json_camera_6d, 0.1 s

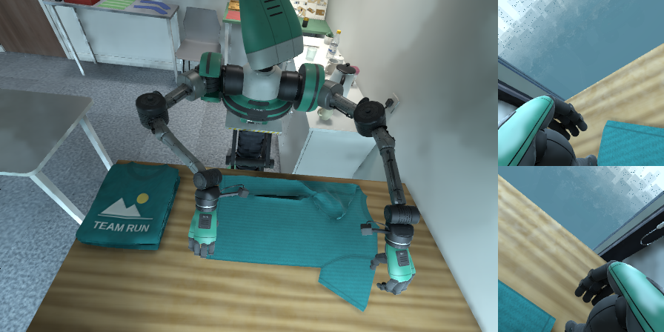R -122 239 702, -11 63 77, -2 77 -64, 34, tips 15 22 125, 21 72 125, 4 71 125, -12 72 122, -28 74 109. L 394 335 685, -9 64 76, -15 -77 62, 35, tips 16 -22 125, 21 -71 126, 4 -71 125, -13 -72 122, -27 -74 109. Base. Camera 829, 10 -64 -76
{"right": {"position": [-0.122, 0.239, 0.702], "rotation": [0.994, 0.087, 0.070, -0.022, 0.769, -0.639], "gripper": 0.034, "thumb": [0.015, 0.022, 0.125], "index": [0.021, 0.072, 0.125], "middle": [0.004, 0.071, 0.125], "ring": [-0.012, 0.072, 0.122], "little": [-0.028, 0.074, 0.109]}, "left": {"position": [0.394, 0.335, 0.685], "rotation": [-0.984, 0.064, -0.165, -0.154, -0.766, 0.624], "gripper": 0.035, "thumb": [0.016, -0.022, 0.125], "index": [0.021, -0.071, 0.126], "middle": [0.004, -0.071, 0.125], "ring": [-0.013, -0.072, 0.122], "little": [-0.027, -0.074, 0.109]}, "base": [0.000, 0.000, 0.000]}

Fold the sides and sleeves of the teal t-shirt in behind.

{"right": {"position": [-0.122, 0.241, 0.704], "rotation": [0.994, 0.087, 0.070, -0.022, 0.769, -0.638], "gripper": 0.034, "thumb": [0.015, 0.022, 0.125], "index": [0.021, 0.072, 0.125], "middle": [0.004, 0.072, 0.125], "ring": [-0.012, 0.072, 0.122], "little": [-0.028, 0.074, 0.109]}, "left": {"position": [0.394, 0.338, 0.687], "rotation": [-0.984, 0.064, -0.164, -0.154, -0.766, 0.624], "gripper": 0.034, "thumb": [0.015, -0.021, 0.125], "index": [0.021, -0.072, 0.126], "middle": [0.004, -0.072, 0.125], "ring": [-0.013, -0.072, 0.122], "little": [-0.027, -0.075, 0.109]}, "base": [0.000, 0.000, 0.000]}
